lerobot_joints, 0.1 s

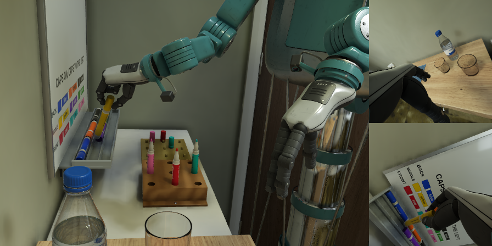R joints 27 16 -42 78 -35 -89 60, 512 -306 245, 2 -57 -82, 82 -45 34, 5, tips 15 34 124, 15 62 125, 7 45 63. L joints 14 20 -27 107 0 -81 42, 458 201 255, 0 0 -100, -98 -20 0, 96, tips 15 12 123, 21 -106 124, 4 -106 125. Torso joints 522. Base. Camera 871 463 466, -59 -75 -30, -80 60 6
{"right_j1.pos": 27.2, "right_j2.pos": 15.8, "right_j3.pos": -41.8, "right_j4.pos": 77.7, "right_j5.pos": -34.7, "right_j6.pos": -89.0, "right_j7.pos": 59.8, "right_grip.pos": 5, "right_thumb_x.pos": 15.0, "right_thumb_y.pos": 34.1, "right_thumb_z.pos": 124.1, "right_index_x.pos": 15.3, "right_index_y.pos": 62.5, "right_index_z.pos": 124.9, "right_middle_x.pos": 6.8, "right_middle_y.pos": 45.2, "right_middle_z.pos": 62.7, "left_j1.pos": 13.9, "left_j2.pos": 19.8, "left_j3.pos": -26.9, "left_j4.pos": 106.9, "left_j5.pos": -0.4, "left_j6.pos": -80.6, "left_j7.pos": 41.7, "left_grip.pos": 100, "left_thumb_x.pos": 15.1, "left_thumb_y.pos": 12.0, "left_thumb_z.pos": 123.1, "left_index_x.pos": 21.2, "left_index_y.pos": -105.6, "left_index_z.pos": 124.3, "left_middle_x.pos": 4.1, "left_middle_y.pos": -106.2, "left_middle_z.pos": 125.3, "t1.pos": 522.2, "forward.pos": 0.0, "left.pos": 0.0, "turn_left.pos": 0.0}

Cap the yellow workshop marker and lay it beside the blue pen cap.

{"right_j1.pos": 27.8, "right_j2.pos": 13.7, "right_j3.pos": -41.7, "right_j4.pos": 72.0, "right_j5.pos": -34.6, "right_j6.pos": -85.4, "right_j7.pos": 62.7, "right_grip.pos": 0, "right_thumb_x.pos": 16.0, "right_thumb_y.pos": 41.1, "right_thumb_z.pos": 122.1, "right_index_x.pos": 16.3, "right_index_y.pos": 55.5, "right_index_z.pos": 122.9, "right_middle_x.pos": 6.8, "right_middle_y.pos": 45.2, "right_middle_z.pos": 63.0, "left_j1.pos": 13.9, "left_j2.pos": 19.8, "left_j3.pos": -26.9, "left_j4.pos": 106.9, "left_j5.pos": -0.3, "left_j6.pos": -80.5, "left_j7.pos": 41.7, "left_grip.pos": 100, "left_thumb_x.pos": 15.1, "left_thumb_y.pos": 11.9, "left_thumb_z.pos": 123.1, "left_index_x.pos": 21.2, "left_index_y.pos": -105.6, "left_index_z.pos": 124.3, "left_middle_x.pos": 4.1, "left_middle_y.pos": -106.1, "left_middle_z.pos": 125.3, "t1.pos": 522.2, "forward.pos": -0.2, "left.pos": -0.1, "turn_left.pos": 0.0}
